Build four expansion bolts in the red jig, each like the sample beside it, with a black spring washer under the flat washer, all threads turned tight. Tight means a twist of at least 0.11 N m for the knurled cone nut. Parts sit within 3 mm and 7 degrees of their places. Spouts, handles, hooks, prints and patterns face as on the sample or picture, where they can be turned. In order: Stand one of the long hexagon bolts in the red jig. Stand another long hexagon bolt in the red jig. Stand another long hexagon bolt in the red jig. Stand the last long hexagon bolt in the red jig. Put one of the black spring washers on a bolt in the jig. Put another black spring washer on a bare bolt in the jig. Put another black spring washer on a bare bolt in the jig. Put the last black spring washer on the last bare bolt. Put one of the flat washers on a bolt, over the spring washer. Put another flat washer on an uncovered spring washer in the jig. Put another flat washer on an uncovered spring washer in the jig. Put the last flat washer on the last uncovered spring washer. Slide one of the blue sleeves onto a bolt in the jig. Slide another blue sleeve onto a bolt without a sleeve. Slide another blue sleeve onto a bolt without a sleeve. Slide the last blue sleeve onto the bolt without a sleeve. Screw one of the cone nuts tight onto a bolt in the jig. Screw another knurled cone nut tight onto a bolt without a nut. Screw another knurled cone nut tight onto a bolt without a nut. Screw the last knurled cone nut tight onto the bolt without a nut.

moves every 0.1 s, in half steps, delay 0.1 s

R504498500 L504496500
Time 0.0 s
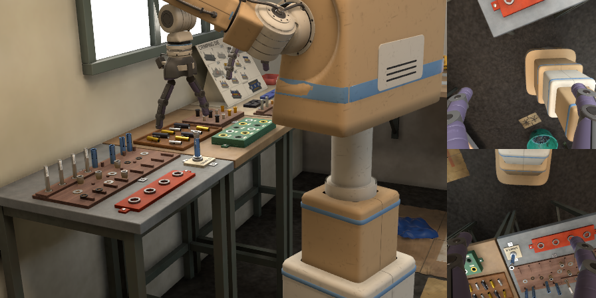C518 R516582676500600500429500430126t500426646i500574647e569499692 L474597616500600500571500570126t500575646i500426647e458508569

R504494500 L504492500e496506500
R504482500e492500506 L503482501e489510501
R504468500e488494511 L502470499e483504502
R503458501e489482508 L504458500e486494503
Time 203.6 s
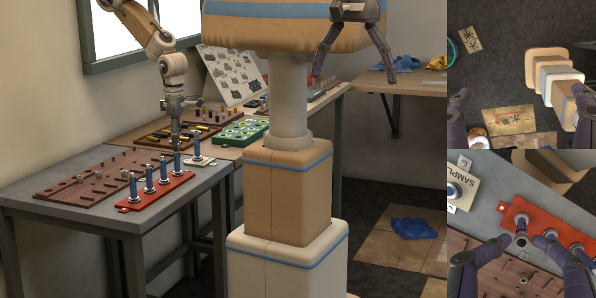C518 R462638693499600501509501400025t500479646i500521647e424529713 L559559537500600500416500554126t500575646i500426647e610481527

R503496501502396499500
R503498501500396500500
R503498501500396500500
R503498501502396499500
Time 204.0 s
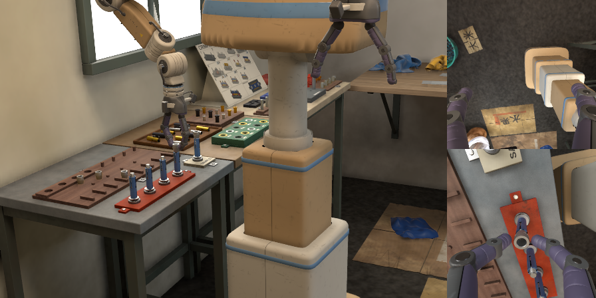C518 R462638693499600500577501436025t500479646i500521647e423529713 L559559537500600500416500554126t500575646i500426647e610481527

R501498502503396501500
R501498502503396501500
R503498501502398499500
R503498501500396500500
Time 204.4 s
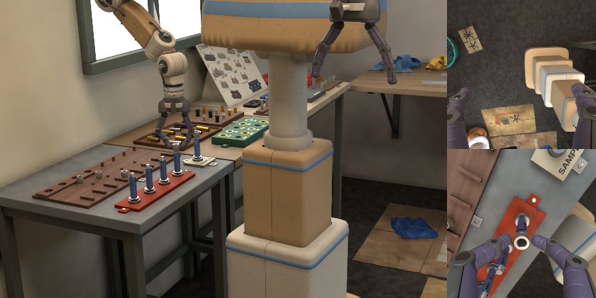C518 R462638693498600501600502510025t500479646i500521647e423529712 L559559537500600500416500554126t500575646i500426647e610481527

R503498501500396500500
R503498501502394499500
R501498502502396499500e494502489
R501498502502396499500
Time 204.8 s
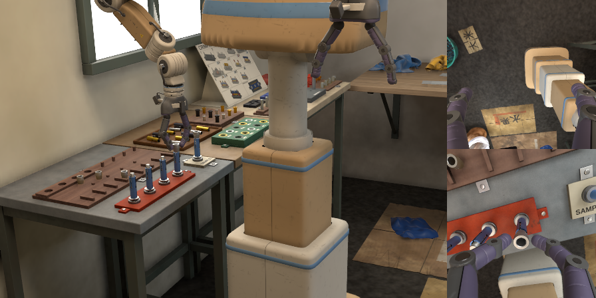C518 R462638693499600501564500577025t500479646i500521647e423529712 L559559537500600500416500554126t500575646i500426647e610481527

R503498501500398500500
R503498501500394500500
R503498501503396501500
R501496502503406501500
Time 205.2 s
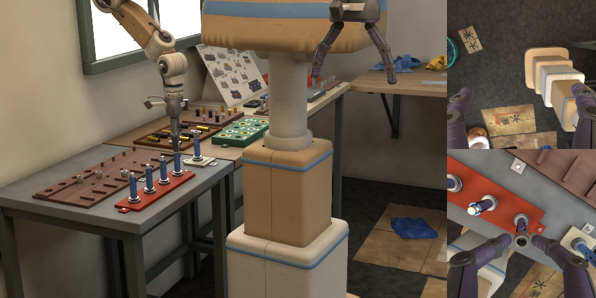C518 R462638693499600500490500599025t500479646i500521647e422530710 L559559537500600500416500554126t500575646i500426647e610481527

R501496502500440500500
R503498501
hold
R503498501500500500500
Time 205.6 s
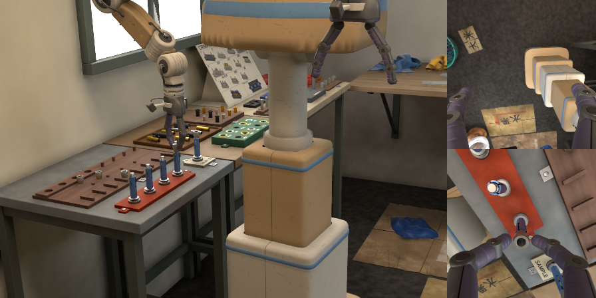C518 R462638693498600500447499585025t500479646i500521647e422530710 L559559537500600500416500554126t500575646i500426647e610481527

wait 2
Rt500505500i500495500
hold
Rt500505500i500495500
Rt500505500i500494500
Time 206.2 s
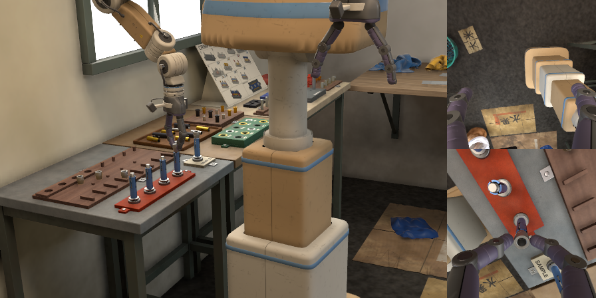C518 R462638693499600500447499585019t500482646i500518647e422530710 L559559537500600500416500554126t500575646i500426647e610481527

Rt500503499i500495498
Rt500505497i500491496
R501498502500508500500
R501498502500544500500t500507498i500490497
R503498501498582501500i500491497
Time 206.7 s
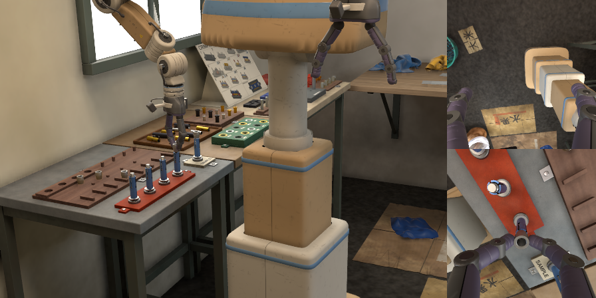C518 R462638693499600501449499586016t500483646i500516646e422530710 L559559537500600500416500554126t500575646i500426647e610481527

R503498501498600501500
R503498501498602501500
R501498502498604501500
R501498502498602501500
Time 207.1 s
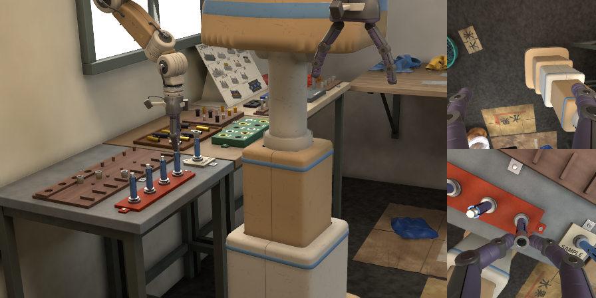C518 R462638693499600500516500599015t500484646i500516647e422530711 L559559537500600500416500554126t500575646i500426647e610481527

R503498501498602501500
R503498501498602501500
R503498501498604501500
R501498502498602501500
